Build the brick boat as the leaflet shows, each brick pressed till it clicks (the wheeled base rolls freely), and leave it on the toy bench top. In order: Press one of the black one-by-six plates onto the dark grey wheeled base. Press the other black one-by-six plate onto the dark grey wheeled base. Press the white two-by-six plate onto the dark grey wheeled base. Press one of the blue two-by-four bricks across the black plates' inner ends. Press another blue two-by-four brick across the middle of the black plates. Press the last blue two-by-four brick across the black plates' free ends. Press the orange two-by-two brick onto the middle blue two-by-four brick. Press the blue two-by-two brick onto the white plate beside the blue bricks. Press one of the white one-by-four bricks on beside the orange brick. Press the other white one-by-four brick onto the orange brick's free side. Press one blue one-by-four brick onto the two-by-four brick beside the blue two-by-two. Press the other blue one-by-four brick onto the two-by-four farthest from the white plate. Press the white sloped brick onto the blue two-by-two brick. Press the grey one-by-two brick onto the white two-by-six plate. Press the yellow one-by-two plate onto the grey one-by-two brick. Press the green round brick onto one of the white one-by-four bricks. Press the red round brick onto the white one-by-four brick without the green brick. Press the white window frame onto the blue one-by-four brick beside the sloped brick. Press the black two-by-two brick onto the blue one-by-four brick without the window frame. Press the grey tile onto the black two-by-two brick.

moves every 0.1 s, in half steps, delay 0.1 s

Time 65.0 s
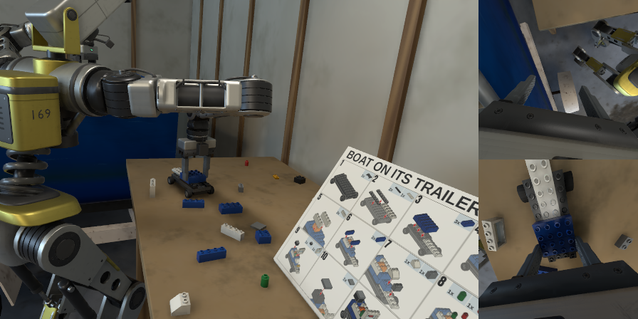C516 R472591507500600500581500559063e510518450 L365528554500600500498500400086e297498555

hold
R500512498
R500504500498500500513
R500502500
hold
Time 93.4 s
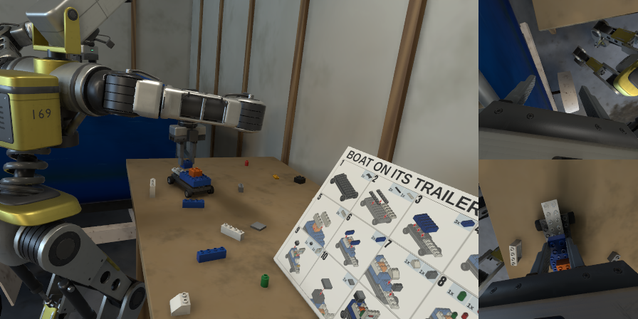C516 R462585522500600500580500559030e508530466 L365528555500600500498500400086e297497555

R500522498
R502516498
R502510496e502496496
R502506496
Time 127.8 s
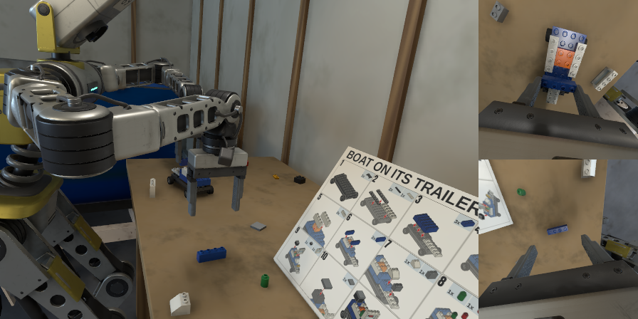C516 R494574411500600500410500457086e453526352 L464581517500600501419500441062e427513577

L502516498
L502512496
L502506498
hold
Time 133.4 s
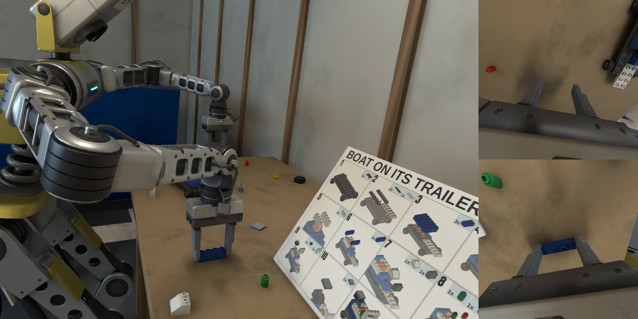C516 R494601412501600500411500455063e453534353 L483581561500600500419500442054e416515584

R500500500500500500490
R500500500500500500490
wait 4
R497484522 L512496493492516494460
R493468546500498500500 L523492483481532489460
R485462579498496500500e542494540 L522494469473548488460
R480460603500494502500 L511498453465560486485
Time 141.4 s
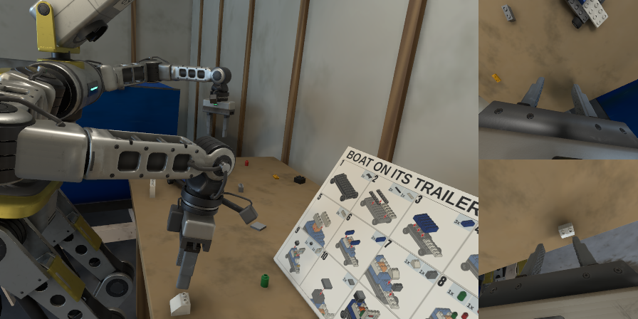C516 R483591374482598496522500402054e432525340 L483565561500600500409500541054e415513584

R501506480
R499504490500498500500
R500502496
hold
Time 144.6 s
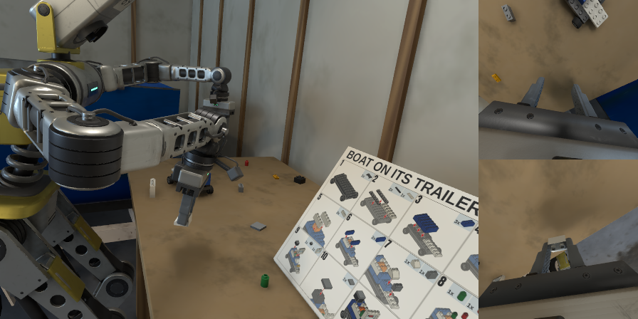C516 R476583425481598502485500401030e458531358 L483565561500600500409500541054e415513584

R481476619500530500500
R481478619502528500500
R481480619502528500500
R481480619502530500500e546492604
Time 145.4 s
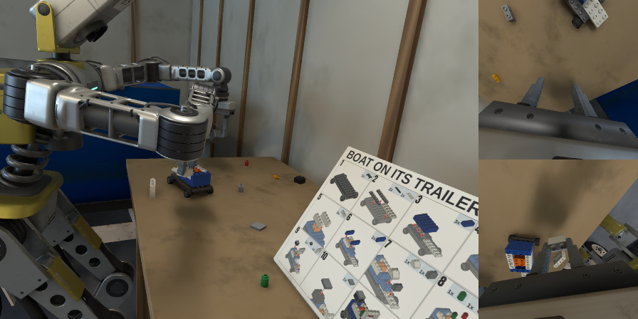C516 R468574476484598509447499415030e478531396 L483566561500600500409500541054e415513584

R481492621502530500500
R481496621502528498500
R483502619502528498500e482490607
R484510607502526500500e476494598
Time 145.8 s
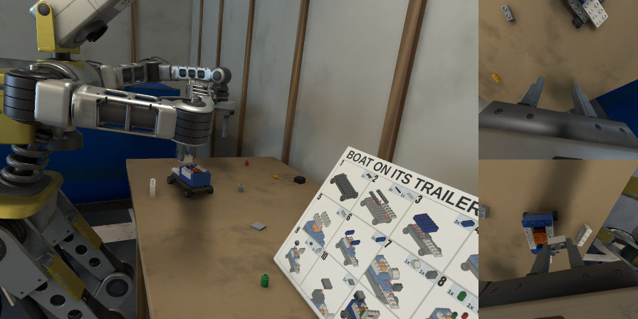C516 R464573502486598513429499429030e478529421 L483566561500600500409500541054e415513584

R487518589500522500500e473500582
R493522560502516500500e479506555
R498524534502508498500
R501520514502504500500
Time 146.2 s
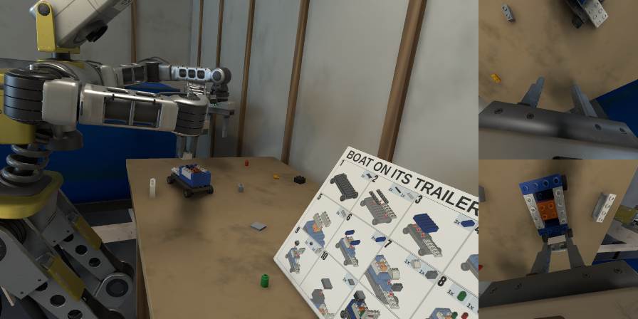C516 R461577519488598515420500440030e473529439 L483566561500600500409500541054e415513584

R500514506
hold
hold
hold
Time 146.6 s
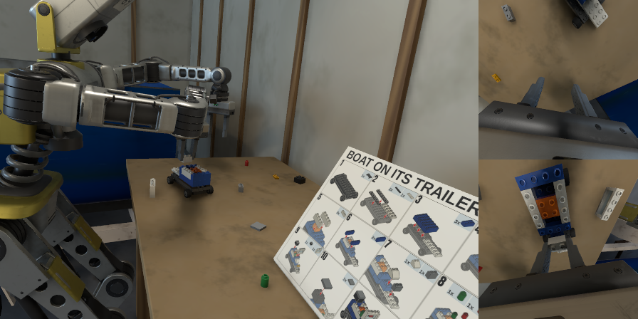C516 R461579521489598515419500441030e472531440 L483566561500600500409500541054e415513584

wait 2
R500510500
R500518502
R500522502
R502520500500500498500
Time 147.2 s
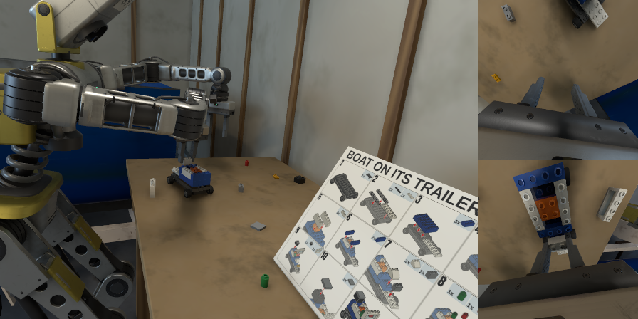C516 R461583521488598515419500441030e472532441 L483566561500600500409500541054e415513584

R502516498
R502510496
R502506498
hold
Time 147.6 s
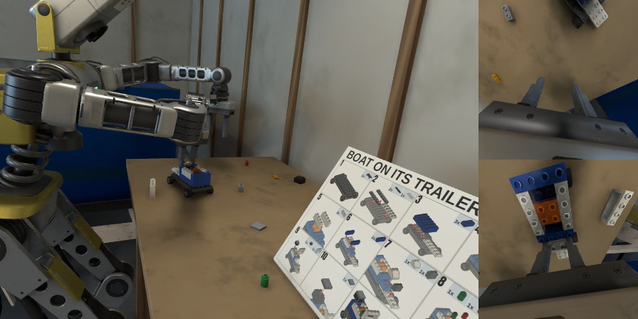C516 R462585520489598515419500441030e472534440 L483566561500600500409500541054e415513584

R500502500
hold
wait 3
R500502500500502500500
R500506500
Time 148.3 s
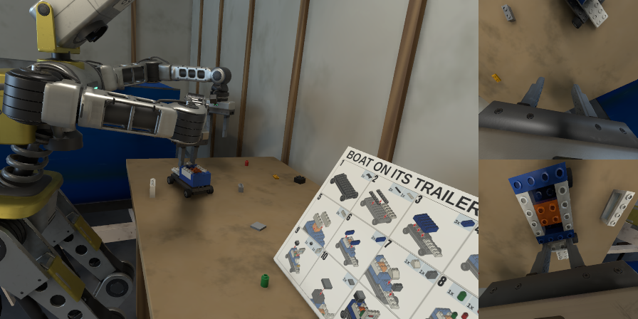C516 R462585520489598515419500441030e472534440 L483566561500600500409500541054e415513584

R500514500
R500518498
R502522496
R500522496
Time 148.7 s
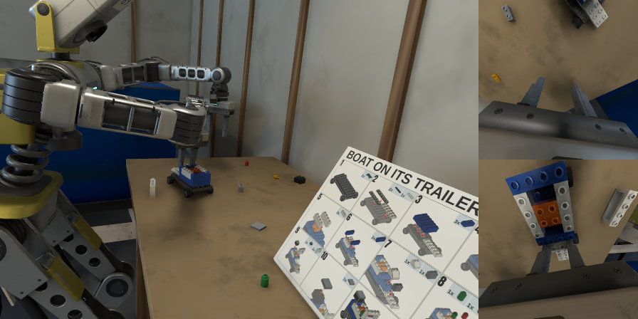C516 R462587521489598516419501442031e471535440 L483565561500600500409500541054e415513584

R500522498
hold
hold
R500512498
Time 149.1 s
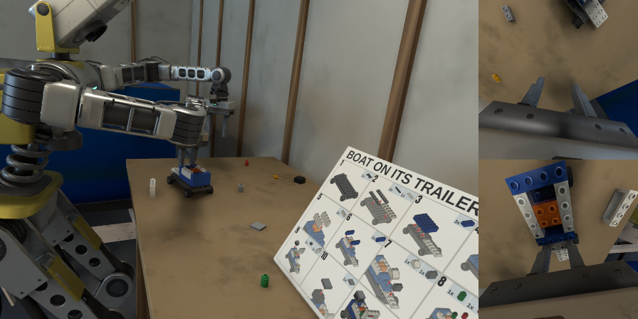C516 R462587521489598516419501442030e471535440 L483565561500600500409500541054e415513584

R500504498498500500513
R500502500
R500500500
hold
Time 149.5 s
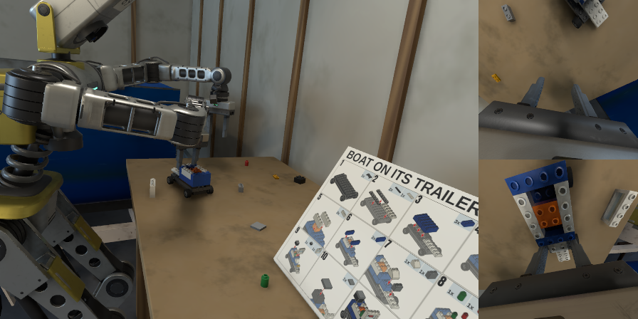C516 R462587521489598515419500442043e471535440 L483566561500600500409500541054e415513584

hold
hold
R502474498 L507504486500482500500
R505452490 L516508471500462500500
R519456451496500498500e522468459 L528518458500442500500
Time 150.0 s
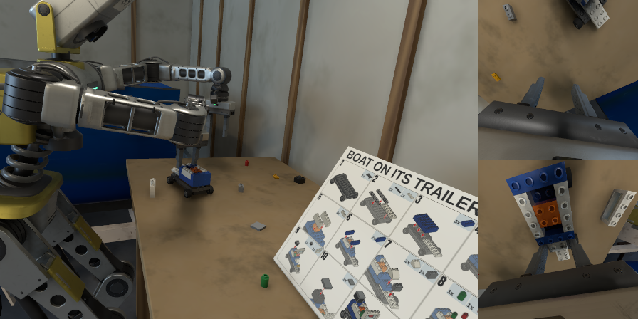C516 R462583520489598516419500442043e472532439 L485566559500600500405500532054e418513583

R535472410494500496494 L533526448500426500500
R544482389494500496500 L537532442500418500500
R543488385494500496500 L537534440500416500500e546500467
R543490383492500494500 L537536440500416498500
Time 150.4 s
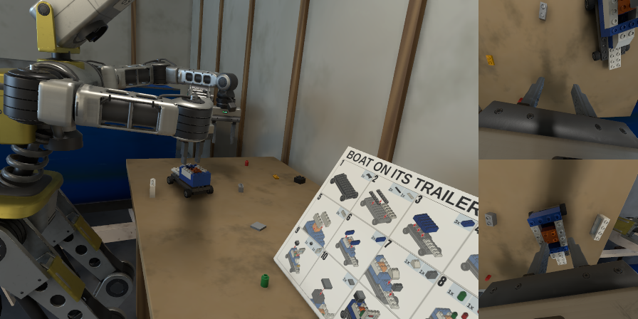C516 R468577504492599512419500442037e477529425 L491571549500600500401500484054e425514579

R543492383492500494500 L539536440500414498500
R545494383492500496500 L537538440500414500500
R545498383492500496500e492486400 L537538440500414500500
R543502383492500494500 L537540442500416500500e545512449
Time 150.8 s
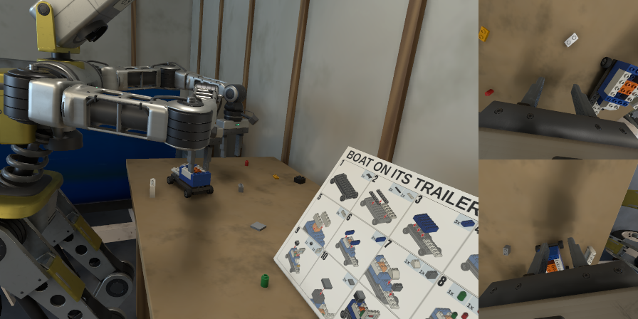C516 R478575478495600507419500442037e479528402 L499579536500600500431500428054e436516570

R544504387492500494500 L535540444500418500500
R538510402494500496500 L531534450500428498500
R529516420494500498500 L524532461500442498500
R521516447496500498500 L518522473498460498500
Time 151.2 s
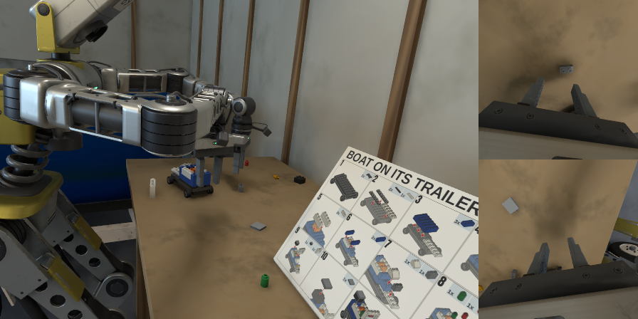C516 R487577454499600502419500442037e474526382 L506588523500600501484500401054e445520558

R512516469 L511516483498476500500
R505514488498500498500 L506510492500488500500
R502510496 L502506496500494500500
hold
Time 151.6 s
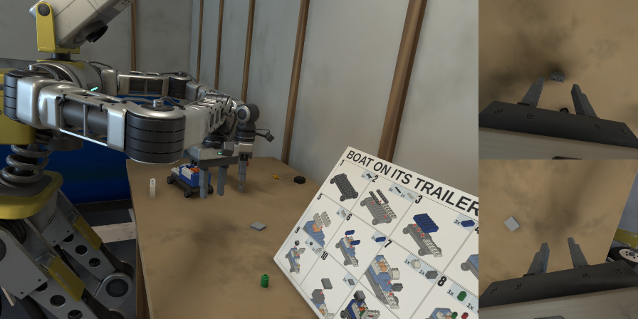C516 R490580445500600500419500442037e471527376 L509591519500600500506500400054e448522554

hold
L500500500
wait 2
L500514502
L500528506500498500500
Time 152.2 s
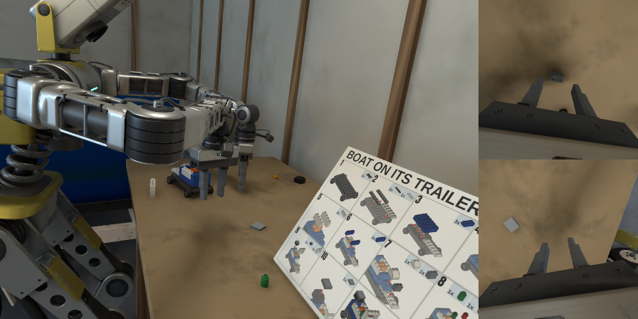C516 R490580445500600500419500442037e471527376 L509592519500600500507500400054e448523554

L500534506
L500532502
L500526500
L502514500
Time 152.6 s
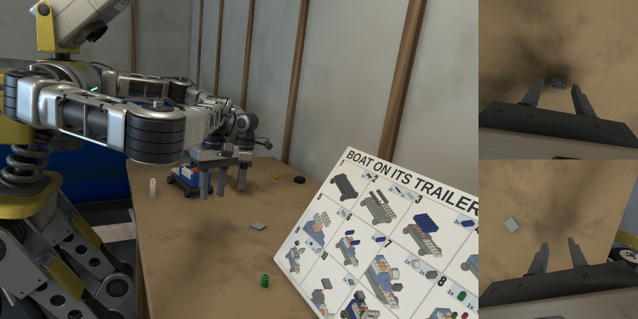C516 R490580445500600500419500442037e471527376 L509599520500600500508500400054e448526553

L500506498
hold
L500500500
L500500502500500500460
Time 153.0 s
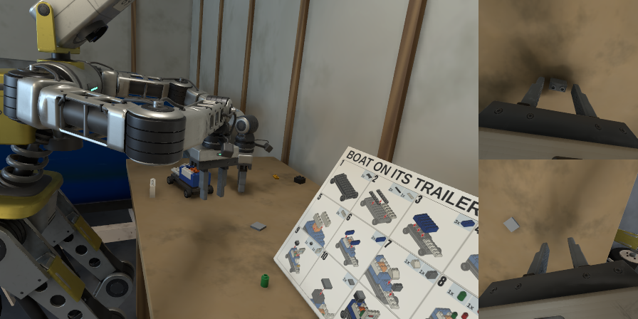C516 R490580445500600500419500442037e471527376 L509601519500600500508500400054e448528553

L500500500500500500460
L500500500500500500460
L500500500500500500490
L500500500500500500490
L500500500500500500490
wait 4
L492478500500506500500e495478510
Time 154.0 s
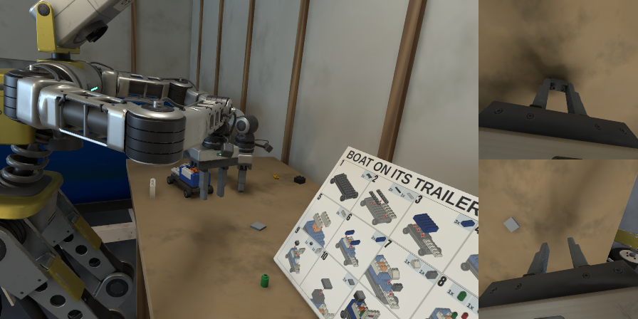C516 R490580445500600500419500442037e471527376 L509601519500600500508500400030e448528553

L478454503500512500500
L452438509500524500500
L429432512500538500500
L413430515500548500500
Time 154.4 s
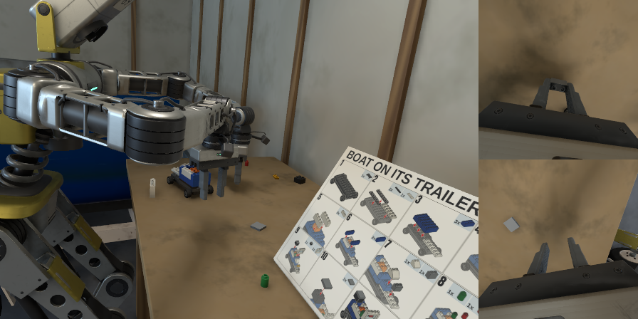C516 R490580445500600500419500442037e471527376 L502590521501600500493500400030e442519563

L405436515500552502500
L397446518500556502500e433466560
L393456518500558502500
L389472518502560502500
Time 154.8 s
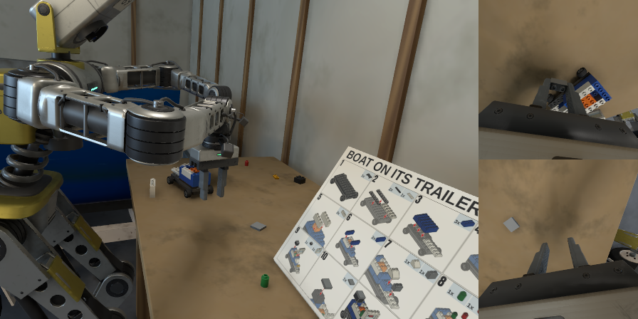C516 R490581445500600500419500442037e471527376 L484578524501600500460500409030e431513574

L389492518502560502500
L407524515500550502500
L433548512500538502500
L460552508500522502500
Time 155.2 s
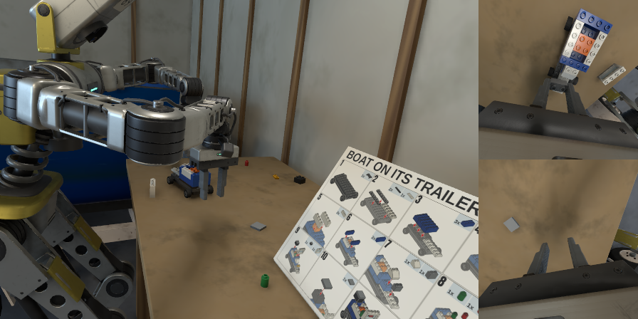C516 R490580445500600500419500442037e471527376 L459578528501600500423501436030e414516585

L484542503500508502500
L496530500
L500518500500502500500
L500508500
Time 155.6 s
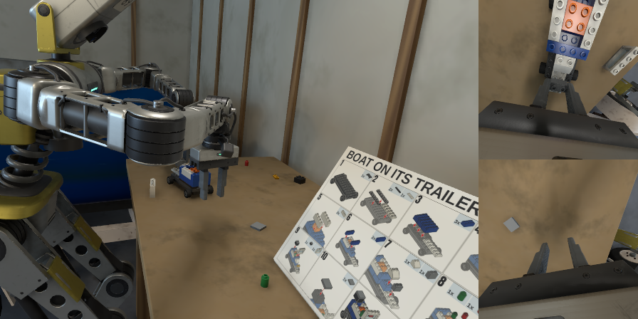C516 R490580445500600500419500442037e471527376 L456586529500600500419500441030e413519586

hold
hold
hold
hold
L500504500500498500500e504494498
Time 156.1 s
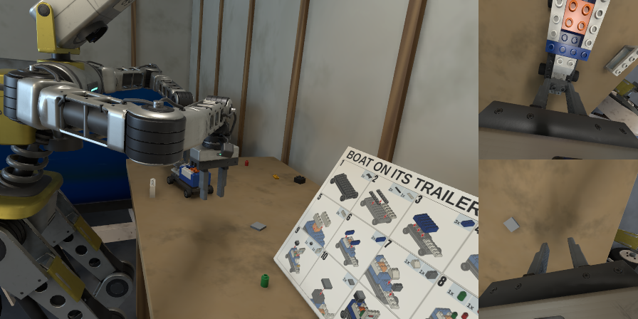C516 R490580445500600500419500442037e471527376 L456587529500600500419500442030e413519586

L500510500
L500512500
L500510502
hold
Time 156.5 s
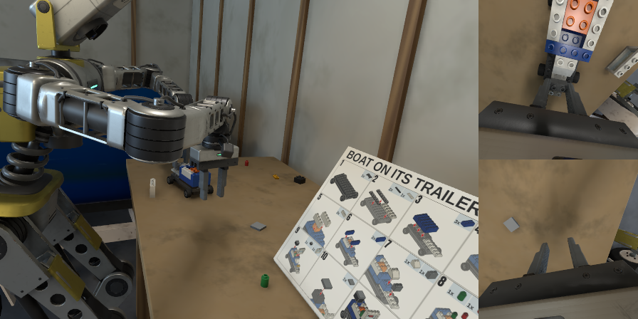C516 R490581445500600500419500442037e471527376 L456589529500600500419500441030e414519586

L500502500
hold
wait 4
L500504500
L498508500
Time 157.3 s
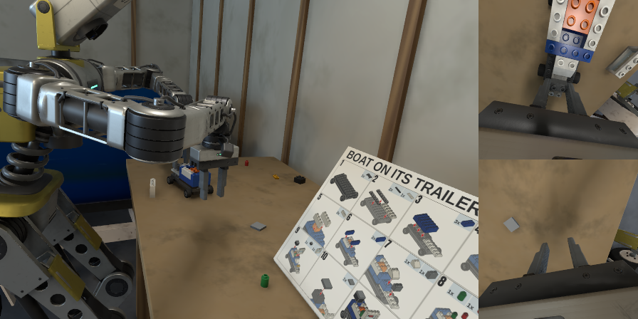C516 R490580445500600500419500442037e471527376 L456589529500600500419500441030e414519586

L498512500
L498514500
L498516502
L498516502
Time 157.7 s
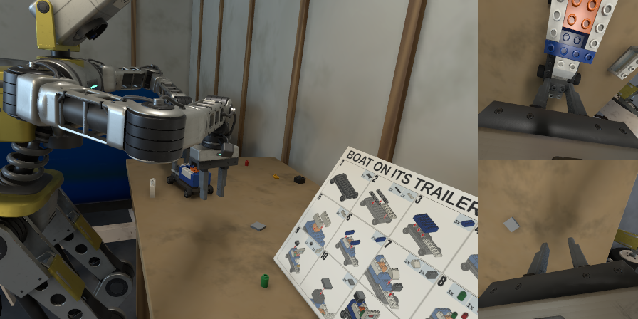C516 R490580445500600500419500442037e471527376 L456591529501600500419501441030e414519586

L496518502
hold
hold
hold
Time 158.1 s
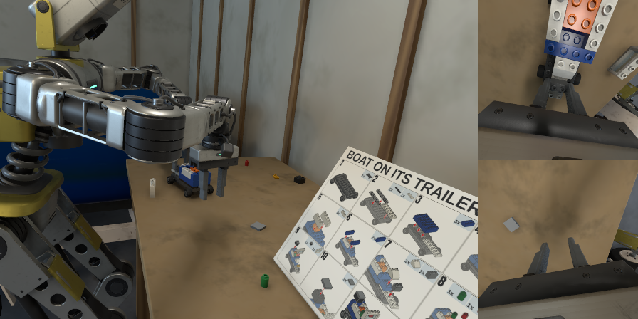C516 R490580445500600500419500442037e471527376 L456591529501600500419501441030e413520586

L498508500
L498502500500500502513
L500500498
L500500500
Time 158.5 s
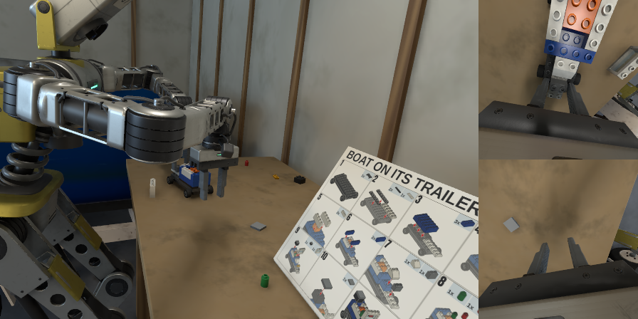C516 R490580445500600500419500442037e471527376 L455591529500600500419500441043e414520586

hold
hold
hold
L502476504
L509454512
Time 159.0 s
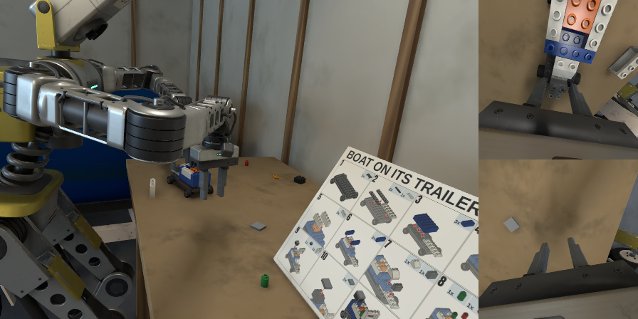C516 R490580445500600500419500442037e471527376 L456589529500600500419500441043e413519586

L530458532
L549474555500500500511
L556484567
L558486567
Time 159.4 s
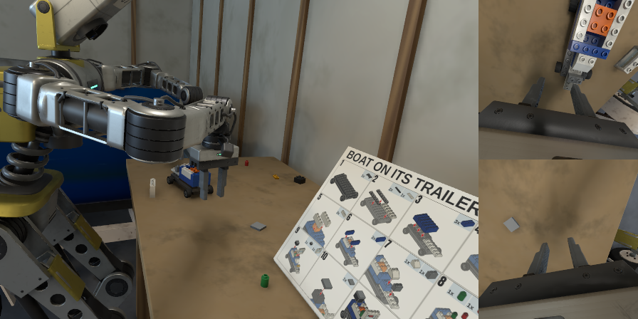C516 R490580445500600500419500442037e471527376 L465582540500600499419500441054e411517587

L558488567e508488496
L558490567e514488493
L554494565e516498493
L547498557
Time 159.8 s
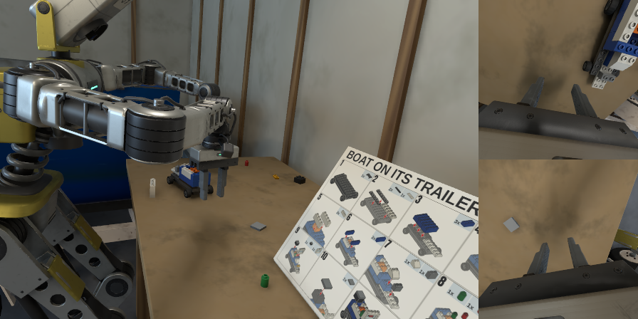C516 R490580445500600500419500442037e471527376 L478580554500600499419499441054e413515586

L534500540
L521502525
L511504513
L506506506
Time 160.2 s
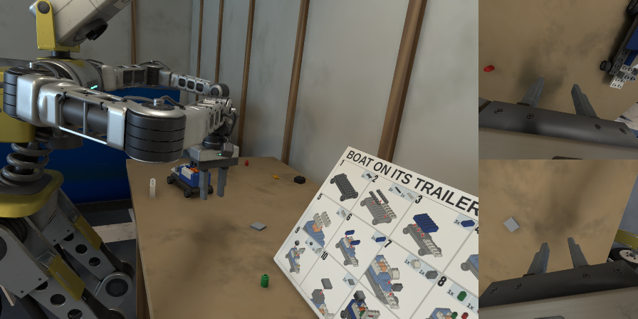C516 R490580445500600500419500442037e471527376 L483580561500600499419500441054e415516585

hold
hold
hold
B500500496
B501500485
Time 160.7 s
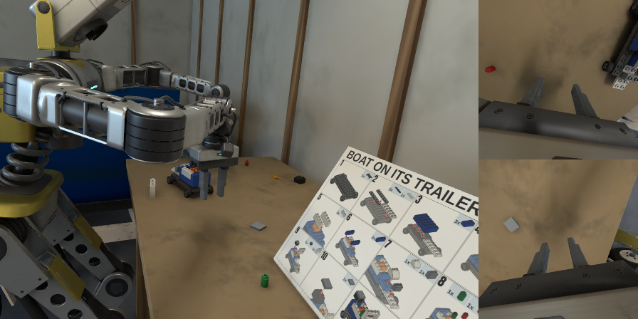C516 R490580445500600500418500442037e471527375 L484581561500600500419500441054e416516584

B501500469
L502500498 B502500453
R500500496 B502500442
L502500498 B502500435
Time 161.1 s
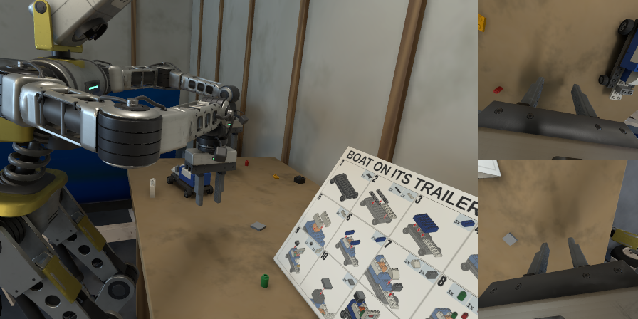C516 R488580433500600500413500451037e464527368 L495581549500600500413500450054e427516581

B502500433
B502500436
L500500500 B502500443
B502500454
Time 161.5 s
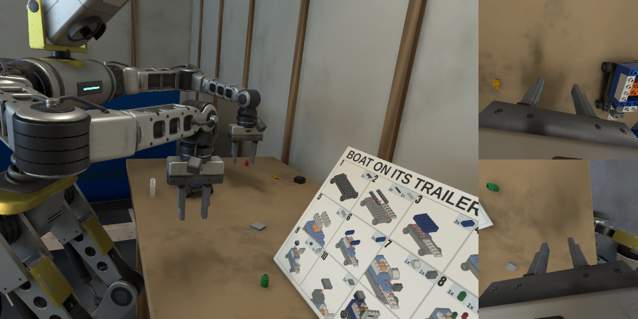C516 R481580413500600500405500470037e444527353 L511581525500600500405500469054e451516569

B502500468
R500500502 L500500502 B501500485
R502500504 L498500504
hold
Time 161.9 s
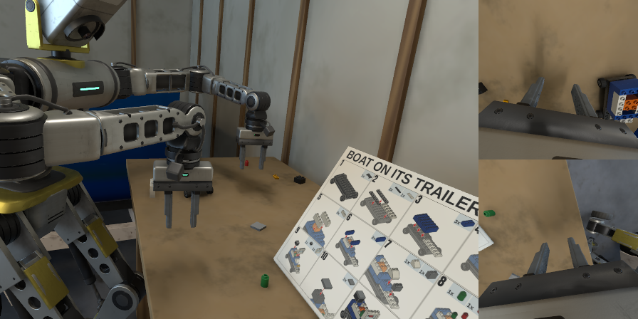C516 R478580405500600500403500477037e434527348 L516581514500600500403500476054e463516562

R500500500
hold
hold
L511500521502520500500
L525502545506542500500
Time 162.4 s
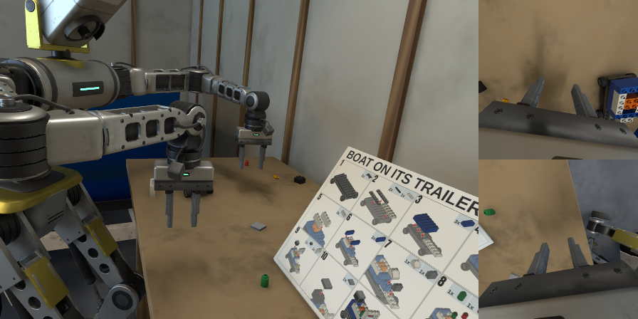C516 R478580405500600500403500477037e434527348 L516581515500600500402500478054e462516562

L536510570508564500500
L547516585510580499500
L552522595510588497500
L554524595510592495500e498506502
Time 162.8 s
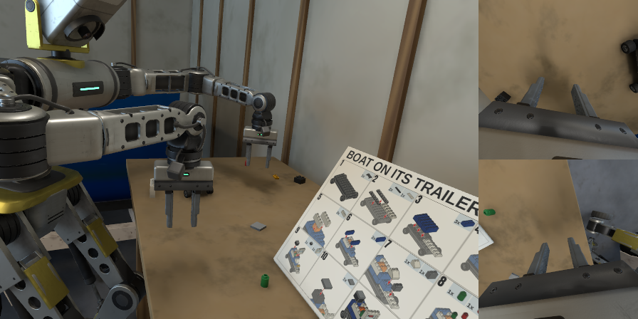C516 R478580405500600500403500477037e434527348 L525583531502600506404500529054e462519563

L556526595512592493500e498508502
L555528591510590491500e500514500
L549530583508582492500
L542526570506570492500
